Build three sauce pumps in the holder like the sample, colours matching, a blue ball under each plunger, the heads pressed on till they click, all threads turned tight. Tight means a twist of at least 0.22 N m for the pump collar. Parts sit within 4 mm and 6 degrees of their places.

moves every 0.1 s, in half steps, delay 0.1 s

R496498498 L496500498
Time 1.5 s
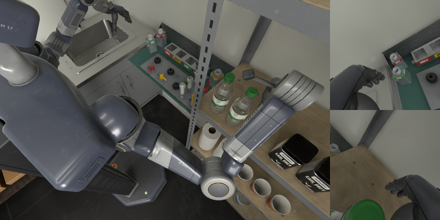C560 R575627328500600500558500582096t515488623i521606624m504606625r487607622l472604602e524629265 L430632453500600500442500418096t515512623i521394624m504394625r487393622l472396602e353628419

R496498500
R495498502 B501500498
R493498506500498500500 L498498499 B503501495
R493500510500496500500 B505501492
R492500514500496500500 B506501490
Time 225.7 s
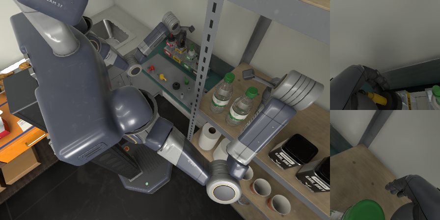C560 R574627327500600500558500581096t515488623i521606624m504606625r487607622l472604602e528630263 L509674466501600499480499402047t515484624i523422625m506423625r490459564l479462557e443661413

L498498499500406500500
L498498499500442500500l500499501
L496498498499480502500
hold
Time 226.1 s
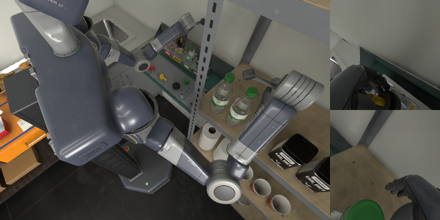C560 R575627327500600500558500581096t515488623i521606624m504606625r487607622l472604602e528630263 L510674466500600500534500406047t515484624i523422625m506423625r490459566l478462559e452655413

hold
L495500502500504500500t500496500i500504500m500504500
L495500502501514498500t500495500i500505500m500505500
L497500501501548498500t500495500i500505500m500505500
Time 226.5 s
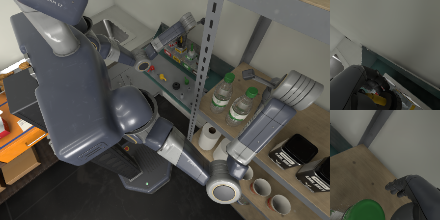C560 R574627327500600500558500581096t515488623i521606624m504606625r487607622l472604602e528630263 L509674466500600500532500405044t515483624i523424625m506424625r490459566l478461559e451656413

L497500501500582500500t500501500i500505500m500505500
L496500500500598500500t500495499i500502499m500502499
L496500500498602499500t500487498i500505499m500504499r500500498l501499498
L496500498500602500500t501478495i499508498m500506497r500500497
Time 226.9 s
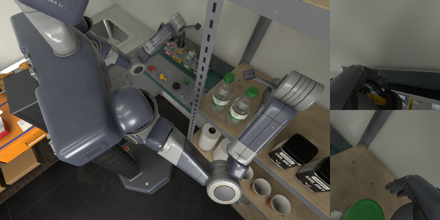C560 R574627327500600500558500581096t515488623i521606624m504606625r487607622l472604602e528630263 L509674466500600499472499404041t516482624i524426625m506427625r490459566l478461559e438663413

L497500501500600500500i499510498m500508497l501499497e460508521
L497500501500600500500t500480495i499511498m500510497r500500497
L497500501498602499500r500500497l500500498
L497500501498602499500l500500498
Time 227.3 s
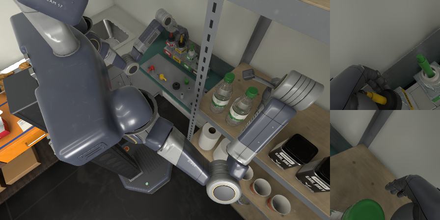C560 R575627327500600500558500581096t515488623i521606624m504606625r487607622l472604602e528630263 L509674466499600500413499450038t516480624i524426625m506427625r490459562l479460556e432663419

L497500501498602499500r500500497l500500498
L497500501498602499500
L496500500498602499500i498511498r500499497l500499498
L496500500500602500500
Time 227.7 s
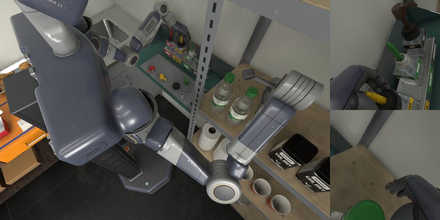C560 R574627327500600500558500581096t515488623i521606624m504606625r487607622l472604602e528630263 L509674466499600500403499524038t516480624i524426625m506427625r490459559l479460554e435654431

L496498500500594500500
L496498500498558499500r500499498l500499498
L496498498497520501500
L495498498499504502500t499487498i499508499m501507499
